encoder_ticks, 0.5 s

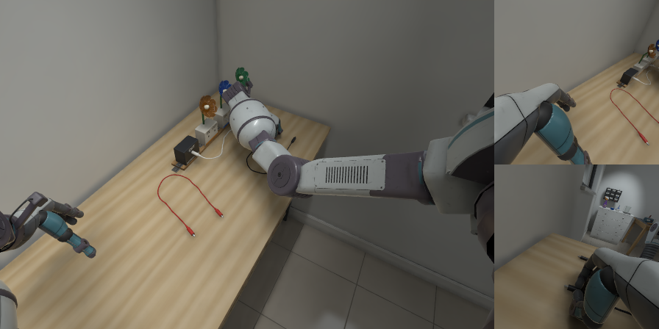R joints 69 4 48 56 -71 -109 136, 655 -640 -1, 0 -32 -95, -100 -1 1, 0, tips 25 44 132, 28 68 135, 9 54 86. L joints 89 42 -70 83 89 -62 22, 804 132 180, -33 -33 -88, -90 38 20, 119, tips 22 14 152, 30 -130 154, 6 -130 154. Torso joints 495. Base. Camera 309 264 795, 31 -62 -72, -88 -48 4
2838,2094,2599,2680,1240,803,3599,0,25,44,132,28,68,135,9,54,86,3065,2531,1256,2994,3056,1346,2300,119,22,14,152,30,-130,154,6,-130,154,495,0,0,2048

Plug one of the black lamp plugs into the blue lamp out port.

2809,2063,2556,2809,1253,828,3431,0,25,50,130,29,61,132,9,54,80,3065,2531,1256,2995,3056,1346,2300,119,22,14,152,30,-130,154,6,-130,154,495,0,0,2048
